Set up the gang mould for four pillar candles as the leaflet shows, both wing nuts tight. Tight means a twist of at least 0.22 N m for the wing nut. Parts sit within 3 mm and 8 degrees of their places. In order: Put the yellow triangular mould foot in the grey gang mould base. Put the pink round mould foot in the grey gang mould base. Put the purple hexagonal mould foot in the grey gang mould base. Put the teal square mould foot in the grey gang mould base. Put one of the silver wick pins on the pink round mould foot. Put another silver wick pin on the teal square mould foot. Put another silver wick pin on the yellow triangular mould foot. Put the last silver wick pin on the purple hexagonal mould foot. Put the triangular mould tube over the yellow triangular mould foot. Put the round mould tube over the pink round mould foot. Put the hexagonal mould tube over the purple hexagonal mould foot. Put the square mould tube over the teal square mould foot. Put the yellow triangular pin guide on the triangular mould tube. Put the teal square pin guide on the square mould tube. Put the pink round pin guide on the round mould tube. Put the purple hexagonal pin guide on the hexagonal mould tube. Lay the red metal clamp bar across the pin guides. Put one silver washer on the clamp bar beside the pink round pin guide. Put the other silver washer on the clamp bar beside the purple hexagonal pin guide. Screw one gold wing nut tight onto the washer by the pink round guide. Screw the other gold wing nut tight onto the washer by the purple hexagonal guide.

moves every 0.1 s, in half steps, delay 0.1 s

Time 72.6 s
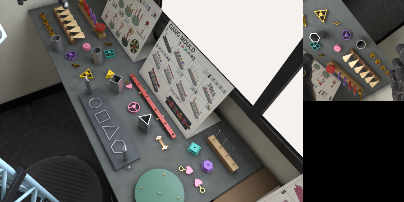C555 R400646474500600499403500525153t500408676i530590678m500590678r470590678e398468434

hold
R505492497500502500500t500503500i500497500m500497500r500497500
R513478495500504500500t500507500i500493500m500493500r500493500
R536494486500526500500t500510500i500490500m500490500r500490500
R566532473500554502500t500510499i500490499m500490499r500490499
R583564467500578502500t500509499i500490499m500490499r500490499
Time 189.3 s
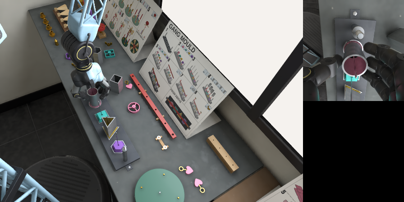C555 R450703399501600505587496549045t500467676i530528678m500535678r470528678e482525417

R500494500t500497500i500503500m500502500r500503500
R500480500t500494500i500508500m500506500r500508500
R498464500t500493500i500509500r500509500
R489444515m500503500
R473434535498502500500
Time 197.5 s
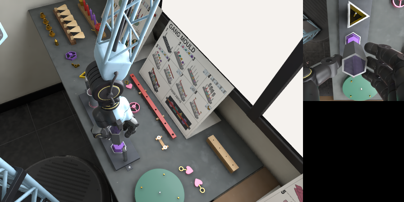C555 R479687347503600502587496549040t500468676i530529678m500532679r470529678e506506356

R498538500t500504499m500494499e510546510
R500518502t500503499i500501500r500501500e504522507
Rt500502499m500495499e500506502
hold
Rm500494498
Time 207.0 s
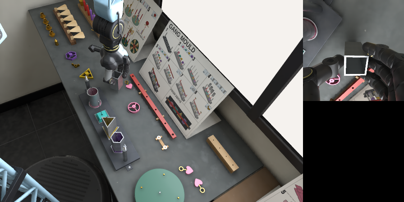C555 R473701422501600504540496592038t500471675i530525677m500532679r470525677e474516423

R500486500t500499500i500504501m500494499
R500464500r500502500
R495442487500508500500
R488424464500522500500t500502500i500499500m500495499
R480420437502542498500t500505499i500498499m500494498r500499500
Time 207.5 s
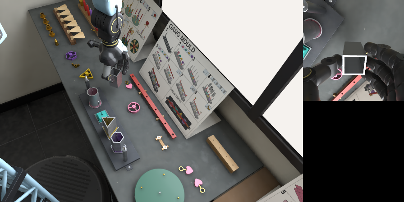C555 R472693420502600504544496590039t500468676i530528678m500530679r470527677e473510422

R471428416503562497500t500508498i500497499m500493498r500498500
R465438401505570497500t500507498
R464444395503566497500
R463452391502548498500t500505499m500494499
R461460392500524498500t500504499
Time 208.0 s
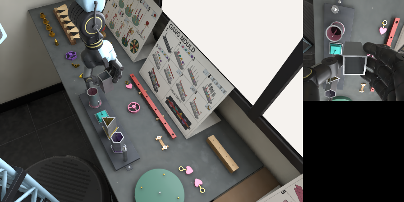C555 R464675397507600505584492554038t500469676i530526678m500530678r470526677e477493408

R471494414500506500500t500503499i500501500r500501500
R484550456
R495590489t500502499m500495498
R500594502t500503499m500494498
R500580500t500505499i500499500m500493498
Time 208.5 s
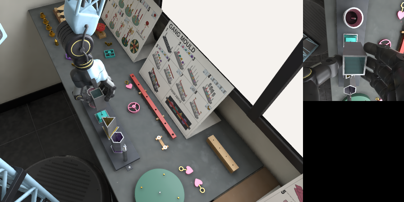C555 R459686383507600504587492549039t500468676i530527678m500530678r470526677e489509402

R500560498t500507499i500498500r500498500
R500542500t500509498i500497499m500492498
R500520502t500507498
Rt500506499i500499500m500493499
Rt500504499i500501500m500494499r500501500
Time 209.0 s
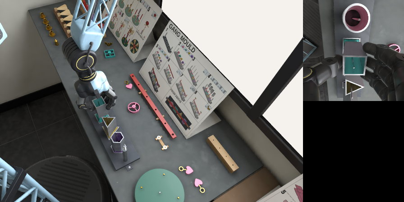C555 R459696382508600504587491549038t500470676i530525677m500530678r470525677e492520403

Rt500502500r500502500
R500500500498500500500t500501500i500501501m500495499
R502504498497500505500i500501501
R503508495495500507500m500496499r500501500
R503510497
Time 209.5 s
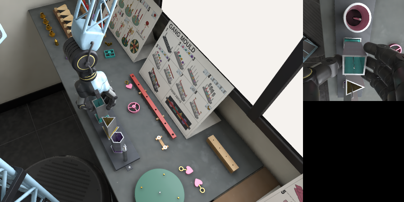C555 R459697382506600503587494549039t500468676i530527678m500530679r470526678e492520404

R502508500t500501499r500501500
R498508500
R500508500
R500508500t500504499i500499499m500495499r500499500
R500506500t500507499i500498499m500494499r500498500
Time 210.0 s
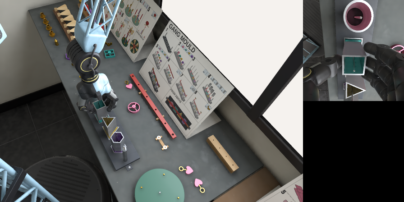C555 R459699382504600502587495549039t500468676i530527678m500530678r470527678e492522403

R500508500t500509498i500497499m500493499r500497500
R500510500t500508498m500493498
R500512500t500506499i500499500r500499500
R500510500t500503499m500494498r500501500
Rt500502499i500501500
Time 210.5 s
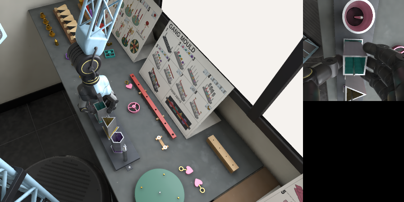C555 R460702382504600502587495549038t500470676i530526678m500531679r470525678e492525404

Rm500495499
Rr500501500
Rm500494499
Rt500502500m500496499
R500502498t500501500m500499500
Rt500499500m500501500
R500502500i500501500r500501500
Rt500499500m500501500
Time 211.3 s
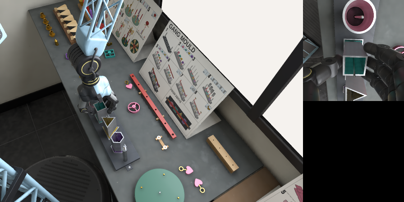C555 R460702382504600502587495549041t500468676i530527678m500532679r470527678e493526404

Rt500498500i500502500m500501500r500502500
Rt500496500i500504500m500504500r500504500
Rt500492500i500509500m500507500r500509500
Ri500509500r500510500
Ri500507500m500503499
hold
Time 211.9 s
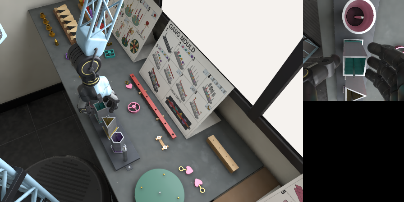C555 R460702382504600502587495549054t500461676i530536678m500538679r470536678e493526404

hold
Rt500499500
hold
R500498500
R500496500
R500488500
R498474500
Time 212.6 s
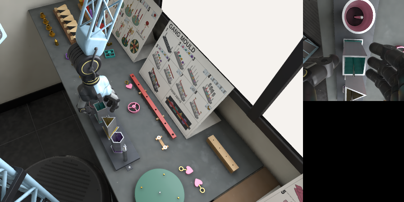C555 R460702382504600502587495549056t500460676i530538678m500538678r470538678e493525404

R498454500
R496426509
R490414527500494500500
R476428567498482500500
R463454601498470502500e410434575
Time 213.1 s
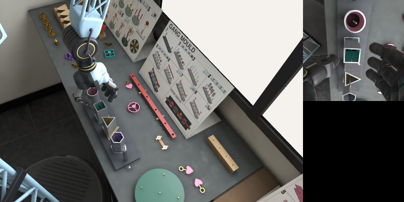C555 R458686386505600502585495552056t500459676i530538678m500538678r470538678e488509404

R455474619498460502500e404456583
R457486618498454502500e398470586
R459494618498450500500e394478585
R457500618498450500500e396486577
R455508619498452502500e399498570
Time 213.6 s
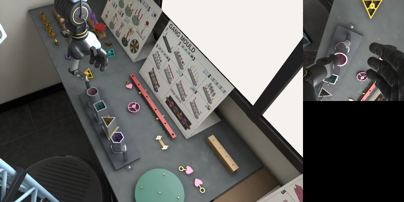C555 R447681416502600502559497581056t500459676i530538678m500538678r470538678e462497426

R458520616500454502500e408512564
R464550602500460500500e430546561
R471578580500470500500e453576558
R482592547500484500500e479592546
R494590518e502592528
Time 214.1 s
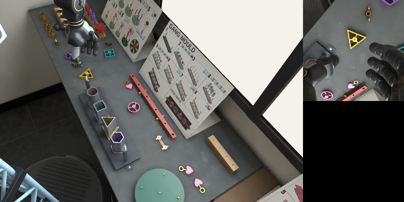C555 R438693442500600501527499596056t500459676i530538678m500538678r470538678e441506443

R500576502e512578516
R502556500e510556510
R500528500e505530505
Re500508502
R500500500
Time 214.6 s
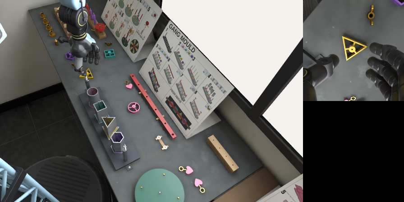C555 R437708443501600501526499596056t500459676i530538678m500538678r470538678e441523448

hold
R500504500
R502524500
R503544497
R503546497
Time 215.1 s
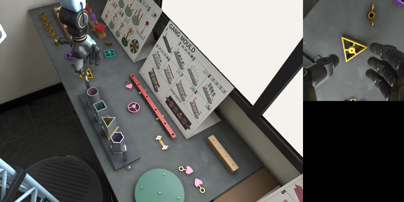C555 R438711443501600502527498596056t500459676i530538678m500538678r470538678e442525448

R502534500
R500522500
R500518500
R500512500
R500508500
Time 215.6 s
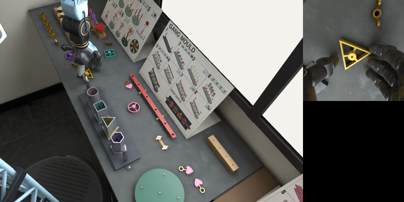C555 R438719443501600502527498596056t500459676i530538678m500538678r470538678e443534449

hold
hold
Rt500503500i500497500m500497500r500497500
Rt500507500i500493500m500494500r500493500
R498502498t500510500i500490500m500490500r500490500
Rt500501500i500500501m500500501r500500501
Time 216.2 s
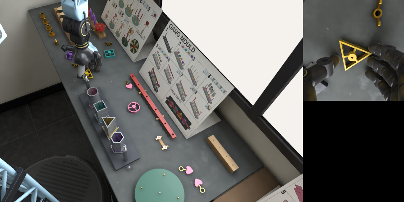C555 R438719443501600501527499596052t500461676i530536678m500536678r470536678e443535449

Rt500505499i500499500m500498500r500499500
R500504502t500508498i500497499m500496499r500496499
Rt500511498i500494499m500494499r500494499
Ri500495499r500495499
Rt500507498i500495499m500496499r500496499
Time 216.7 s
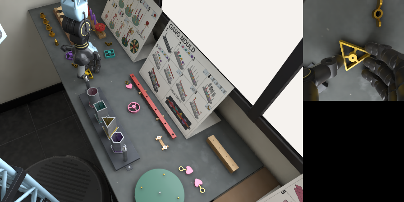C555 R438720443501600501527499596037t500470675i530530678m500530678r470528677e442535449

Rt500507499i500495499m500494499
R500500500
R500496500
R500488500t500507498i500495499r500499500
R500480500m500494499r500498500
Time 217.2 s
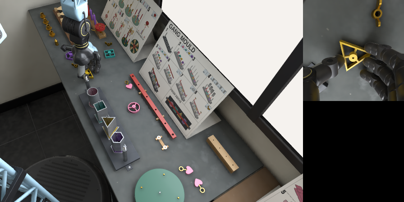C555 R438719443501600501527498596036t500471675i530529678m500529678r470525677e442535449

R500476500
R500476500
R500482500
hold
hold
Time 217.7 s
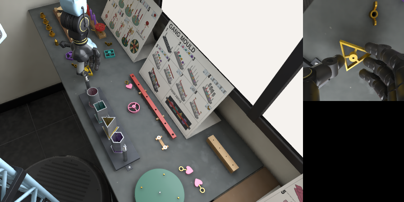C555 R438714443501600502527498596036t500471675i530529678m500530678r470524677e442529449

hold
R500476500
R500450498
R500420498
R503402493
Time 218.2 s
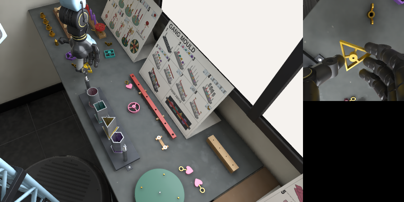C555 R438707442501600502527498596036t500471675i530529678m500530678r470524677e442524448

R511392475500506500500
R521398448500516500500
R531420421500524502500
R542444403498530502500
R547468389498536500500
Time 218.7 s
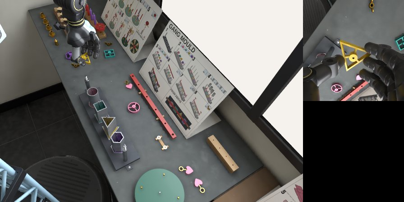C555 R443682430501600503538497592036t500471675i530529678m500530678r470524677e446499437

R546482385498540500500
R545492383498542500500
R547496383498544500500
R546500385498544498500
R544500388500542498500
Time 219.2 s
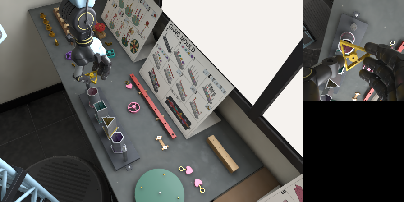C555 R455679400502600501570498572036t500471675i530529678m500530678r470524677e470496418

R545500389500540498500
R544500388498540500500
R545500389498536500500
R543502390500532500500
R539504399500526500500
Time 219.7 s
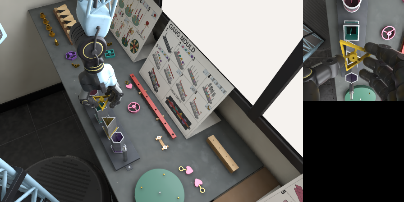C555 R467679371502600499590498543036t500471675i530529678m500530678r470524677e492498390

R534508412500522500500
R524518441498512498500
R513526468498506498500
R506520490
R502508498
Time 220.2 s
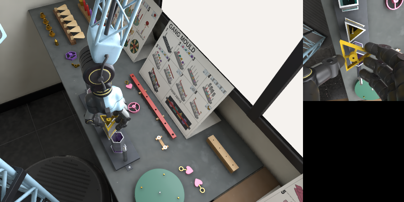C555 R473683355503600499595498530036t500471675i530529678m500530678r470524677e502502368

hold
Rt500507498m500493498
hold
hold
R493502516
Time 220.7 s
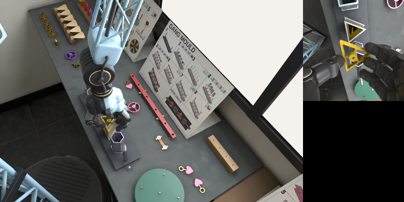C555 R473683354503600498595498530035t500471675i530529678m500529678r470524677e502503368

R487506532
R484508538500498500500
R487506534
R489506525500498500500
R492506518
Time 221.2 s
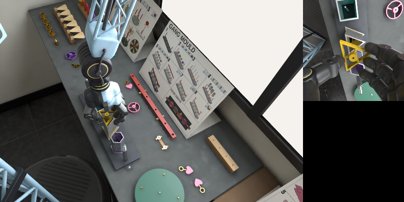C555 R470685362503600498595498531035t500471675i530529678m500529678r470524677e500505378

R494506512
R499506504
R500506500
R500508500
R500510500
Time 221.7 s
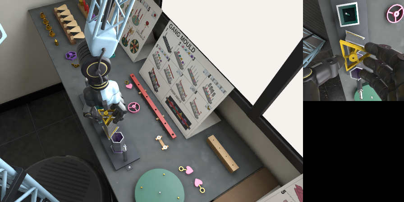C555 R470686364503600498595498531035t500471675i530529678m500529678r470524677e500507379

R500512500
R500512500
R500514500
R502516498
R502520498
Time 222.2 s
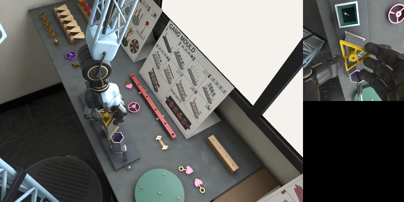C555 R470690364503600498595498531035t500471675i530529678m500529678r470524677e501510380

R503520497
R503518497
R502512498
R500510498
R500508500
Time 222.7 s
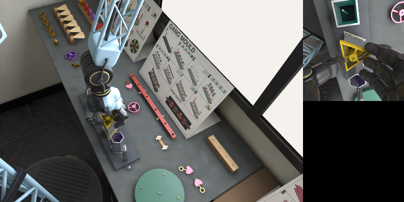C555 R470695363503600498595498531035t500471675i530529678m500529678r470524677e503516379

R500508500
R500508500
R500508500
R500504500
hold
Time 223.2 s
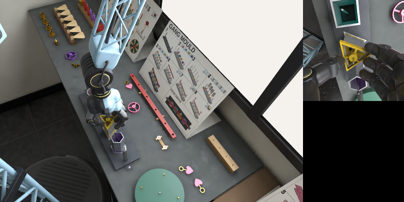C555 R470696363503600498595498531035t500471675i530529678m500529678r470524677e503518379

hold
Rt500504499i500497500m500496499
R500504500t500499500i500499500m500499500
R500506500i500501500m500501500r500501500
Rt500499500
R500506500t500499500i500502500m500501500r500502500
R500504500t500499500m500501500r500502500
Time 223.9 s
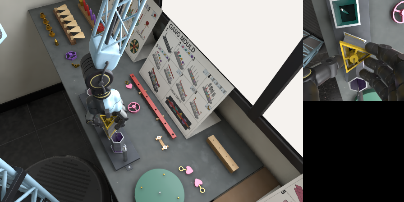C555 R470697363503600499595498531039t500469675i530530678m500531678r470524677e503518379

Rt500495500i500506500m500505500r500506500
Rt500489500i500511500m500510500r500512501
R500496500t500488501i500514500m500512500r500514501
R500490500i500507500m500506500
R498476500i500502500
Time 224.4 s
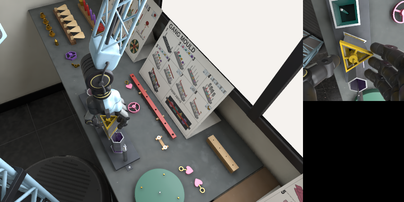C555 R470697363503600498595498531059t500459675i530542678m500541678r470537678e503519379

R499460504t500498500m500499500
R496448528i500499500r500502500
R493448559i500499500
R491464596500500502500
R488482620
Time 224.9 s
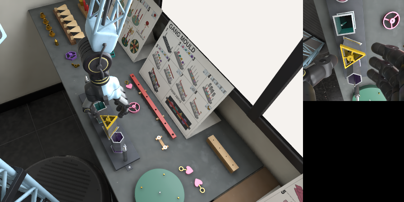C555 R469686371503600499595498531062t500456676i530542678m500541678r470541678e498507384

R486494630
R485498633502502500500
R485498633
R486498630
R487500632500502500500
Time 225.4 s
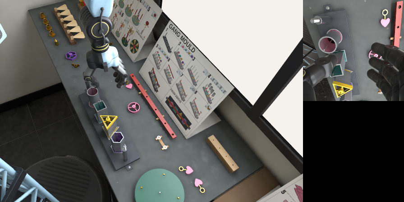C555 R466685405502600499595498530062t500456676i530542678m500541678r470541678e480501409

R485500633
R485498633502502500500
R486498630
R486500630
R487500632502502500500
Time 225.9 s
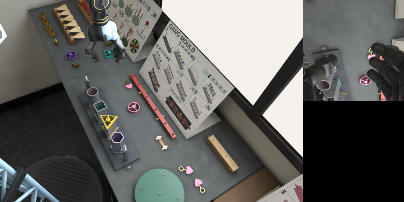C555 R462685440502600499596498528062t500456676i530542678m500541678r470541678e457500431

R487502632
R488508628
R488532620502500500500
R487556605
R493578567
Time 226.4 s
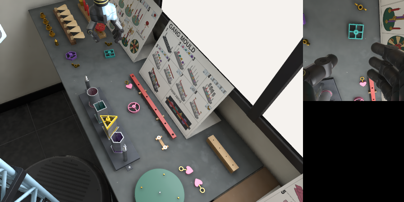C555 R459691476501600500596499527062t500456676i530542678m500541678r470541678e432512449

R499586531
R501576506
R502556500
R502530498
R500512498
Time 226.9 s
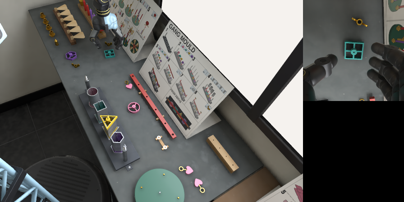C555 R458707480502600500596499527062t500456676i530542678m500541678r470541678e431528453

hold
hold
hold
hold
R503524497500502502500
R505546497
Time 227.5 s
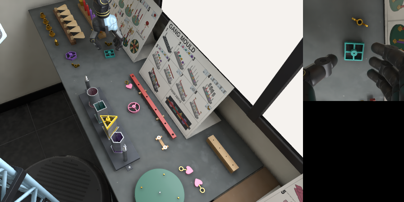C555 R458708480502600501596498527062t500456676i530542678m500541678r470541678e433530453

R503550497
R500536500
R498524498
R500516500
R502510500
